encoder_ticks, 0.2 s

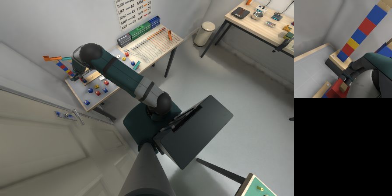R joints -22 61 75 6 13, 709 291 845, -2 14 -99, 98 21 1, 36, tips 15 21 124, 21 72 125, 5 73 126. Torso joints 657. Base. Camera -16 138 1583, 28 -23 -93, -62 -78 0
1794,2737,2901,2115,2192,36,15,21,124,21,72,125,5,73,126,657,0,0,2048

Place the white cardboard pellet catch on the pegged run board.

1795,2711,2914,2129,2191,51,15,13,124,21,80,125,5,80,126,657,0,0,2048
